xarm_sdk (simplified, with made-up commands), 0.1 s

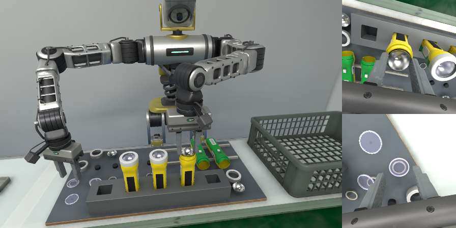R 422 -425 57, 0 0 -100, -34 -94 0, 48. L 514 -43 189, 0 0 -100, 0 -100 0, 37. Base. Camera 957 -138 520, -89 10 -44, 12 99 -2
right.set_servo_cartesian([421.8, -425.5, 56.6, -179.7, 0.1, -20.1])
right.set_gripper_position(369)
left.set_servo_cartesian([514.2, -43.0, 188.8, 179.8, 0.2, -0.2])
left.set_gripper_position(285)
base.move(0.0, 0.0, 0.0)

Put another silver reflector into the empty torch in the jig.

right.set_servo_cartesian([422.1, -425.3, 56.4, -179.7, 0.1, -20.1])
left.set_servo_cartesian([514.3, -43.1, 188.6, 179.8, 0.2, -0.1])
left.set_gripper_position(299)
